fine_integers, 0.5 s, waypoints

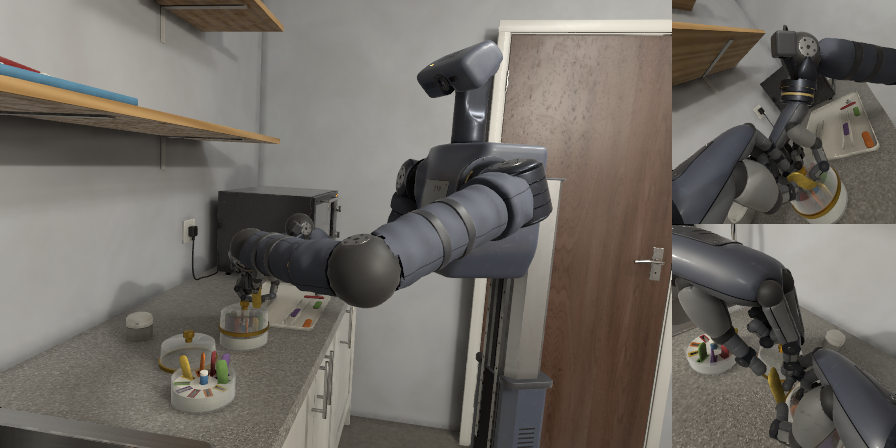R 492 -122 126, 0 39 -92, 100 0 0, 7, tips 17 30 106, 18 61 109, 6 44 68, -10 42 60, -21 40 55. L 495 -97 184, -2 -48 -88, -8 87 -48, 8, tips 15 -31 124, 15 -63 126, 7 -44 74, -9 -40 66, -22 -40 59. Base. Camera 491 898 463, -17 -98 -13, -98 17 5
49208,-12232,12617,-20061,-19975,-4097,720,1692,3009,10640,1837,6073,10864,625,4386,6783,-961,4159,5984,-2117,4028,5459,49530,-9670,18352,1176,-30010,7700,785,1472,-3058,12448,1511,-6314,12576,668,-4372,7376,-946,-4007,6621,-2160,-3961,5906,0,0,0

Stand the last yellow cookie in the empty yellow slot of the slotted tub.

49206,-12274,12638,-20062,-19977,-4098,372,1737,3143,10508,1904,5633,10639,623,4388,6806,-969,4175,5955,-2052,3981,5483,49520,-10142,17387,1171,-30033,7710,42,1475,-3778,12452,1603,-5368,12594,665,-4362,7375,-946,-4010,6633,-2144,-3942,5843,5,-2,-1
